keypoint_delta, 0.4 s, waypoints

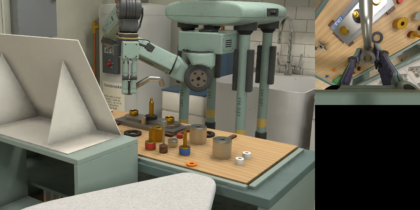R -93 253 1387, -1 100 -1, 27 0 -96, 32. Camera 412, 0 22 98, 100 -2 0

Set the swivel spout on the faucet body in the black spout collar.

R561502544485500480521501522
